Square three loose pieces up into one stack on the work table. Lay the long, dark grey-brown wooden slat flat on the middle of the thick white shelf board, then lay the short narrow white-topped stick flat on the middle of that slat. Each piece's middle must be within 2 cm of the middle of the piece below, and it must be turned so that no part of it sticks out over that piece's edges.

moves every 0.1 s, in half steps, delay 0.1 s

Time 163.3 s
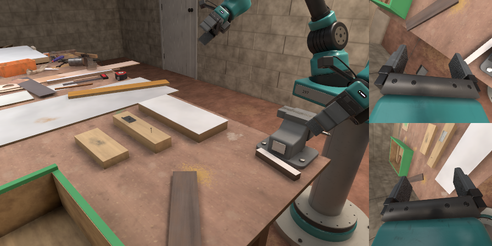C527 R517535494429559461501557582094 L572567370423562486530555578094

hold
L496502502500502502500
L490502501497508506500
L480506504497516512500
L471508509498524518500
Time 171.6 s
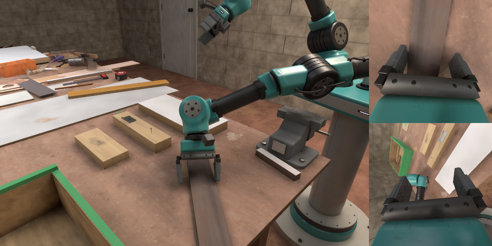C527 R517535494429559461501557582094 L509616383504579439400500493094

L500500500500500500460
L500500498500500500460
L500498498500500500460
L500500500500500500490
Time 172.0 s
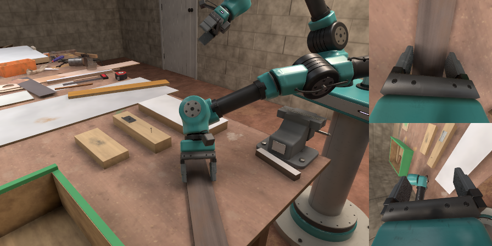C527 R517535494429559461501557582094 L509616383504579439400500493070

L500500500500500500490
L500500500500500500490
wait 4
L500490502
L500482504
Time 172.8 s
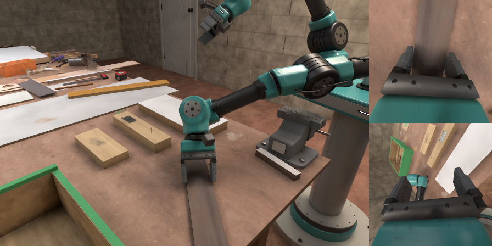C527 R517535494429559461501557582094 L509616383504579439400500493069

L497470508
L497464510
L499466508
L500476504
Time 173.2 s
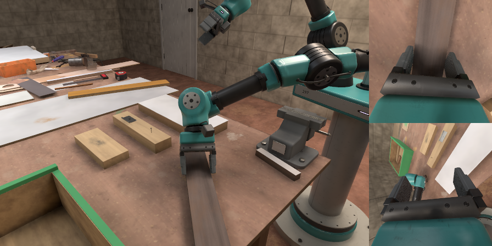C527 R517535494429559461501557582094 L509609385504579439400500493069

L500486502
hold
hold
hold
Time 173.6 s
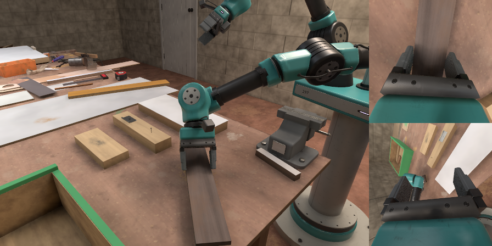C527 R517535494429559461501557582094 L509607385504579439400500493069

hold
L499486508498502500500
L498470518498506500500
L495456534500518500500
L494456546500528500500
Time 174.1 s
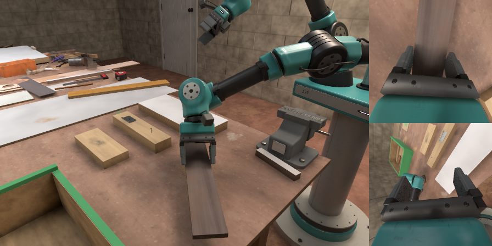C527 R517535494429559461501557582094 L508603388502579438400500497069

L493462554500532500500
L493474556500536500500
L493484552498538500500
L493492548498538500500
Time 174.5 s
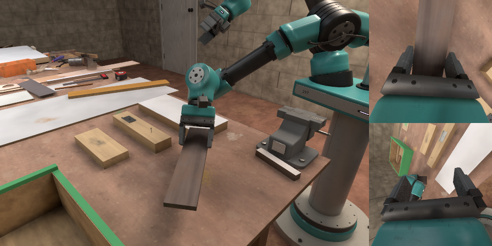C527 R517535494429559461501557582094 L507596399486579440403500523069

L493498548500538500500
L494498546500538500500
L494500546500538500500
L494498546500538500500
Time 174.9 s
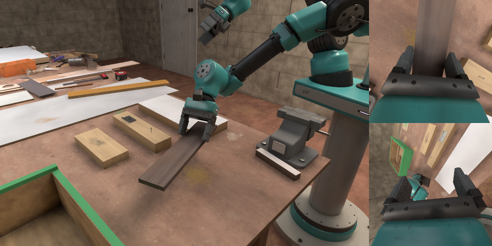C527 R517535494429559461501557582094 L506595410469579446413500550069

L494500546500538500500
L494498544500536500500
L494500544500538500500
L494498544500538502500
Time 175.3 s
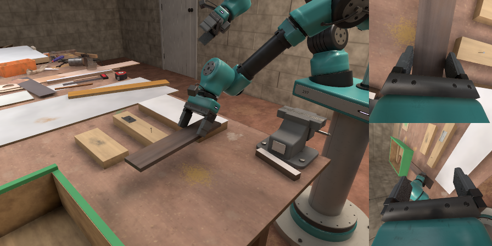C527 R517535494429559461501557582094 L504596420456579457431501573069

L496500544500538502500
L496500544500538500500
L496498542500538500500
L494498544500536502500
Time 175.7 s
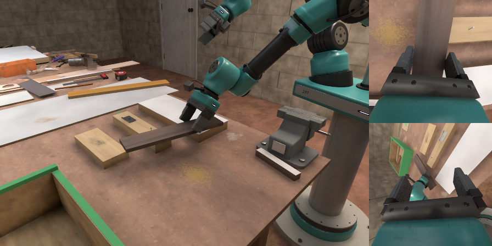C527 R517535494429559461501557582094 L503596430445579472455500589069

L496500544500536502500
L495500546500538502500
L496498544500538502500
L497500546500538502500
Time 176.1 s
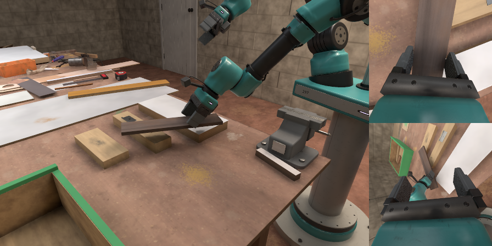C527 R517535494429559461501557582094 L503596440439578489482500598069

L497500546500538502500
L497498546500538502500
L495498546502538502500
L495500546502538502500
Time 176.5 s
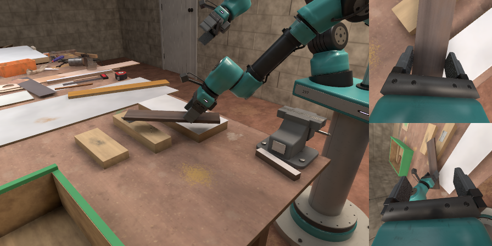C527 R517535494429559461501557582094 L503596450438578507511500599069

L495500548500538502500
L495496548500536502500
L497496550500538502500
L495498550500538502500
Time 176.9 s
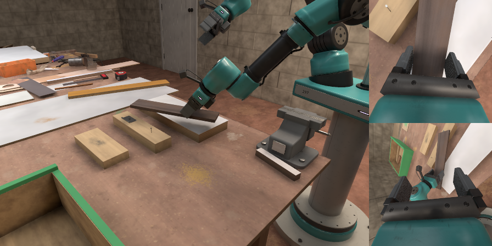C527 R517535494429559461501557582094 L503596461441577525539500592069

L495502550500536500500
L497506552498536498500
L499512554498536498500
L499520552500532498500
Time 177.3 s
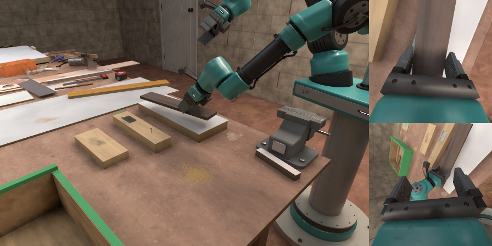C527 R517535494429559461501557582094 L503597472451578539563501578069

L496524544500524498500
L493520531500514500500
L494510518500508500500
L498502504502502500500
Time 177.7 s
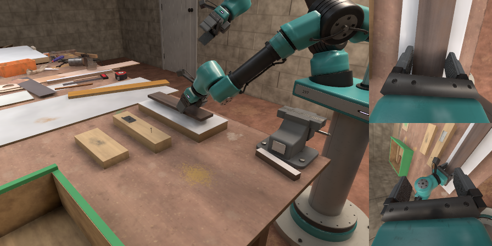C527 R517535494429559461501557582094 L502602481459579546575500566069

hold
hold
hold
L506504499502500502500
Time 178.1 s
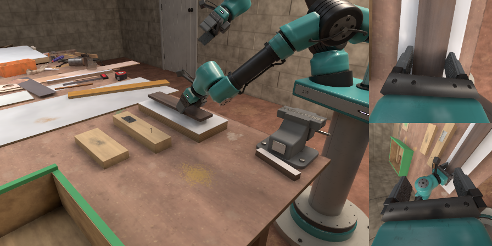C527 R517535494429559461501557582094 L502602481459579547575499566069

L513512495504500502500
L513518491504500502500
L509520493
L506520497
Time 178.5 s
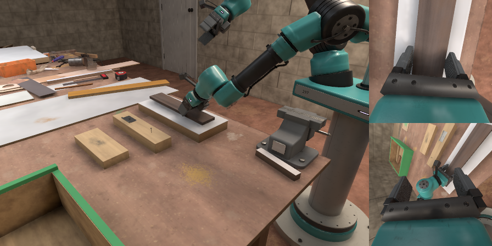C527 R517535494429559461501557582094 L504605479458577548575499566069

L502516500
hold
hold
hold
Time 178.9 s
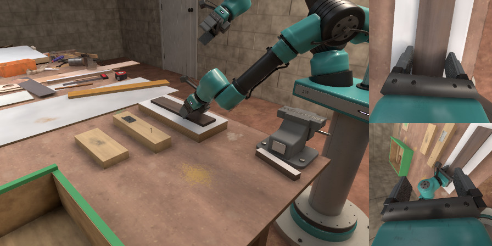C527 R517535494429559461501557582094 L505607479458577548575499566069

L498506500500500500525
hold
hold
hold
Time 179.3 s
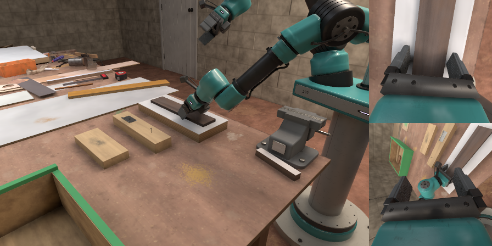C527 R517535494429559461501557582094 L505607479458577548575499566087

hold
hold
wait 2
R495488510500500502500 L498488500500498502500
R488474521497502506500 L497470494500492504500
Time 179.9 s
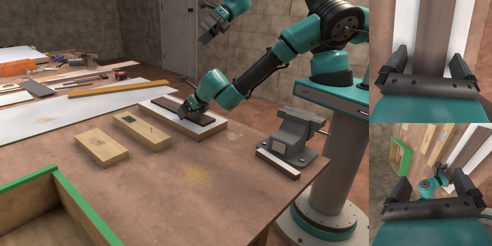C527 R517535494429559461501557582094 L505607479458577548575500566094

R480454538495502510500 L496448478497476506500
R473442550495502512500 L496440457496462504460
R475446548497502510500 L504454458498462500460
R480458536497502508500 L512480463498466496460
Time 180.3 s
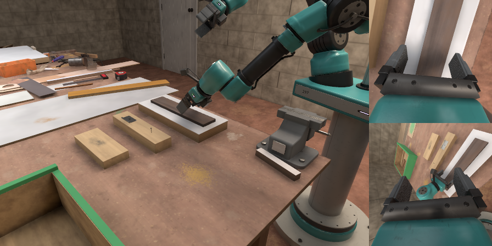C527 R513526502425553460499559581094 L504598474448576539563503577092

R483464530497502508500 L517492470499468494464
R485464529497502508500 L517492468501466494500
R485470527497502506500 L524496464503456492500
R488474523498502504500 L532500457503444490500
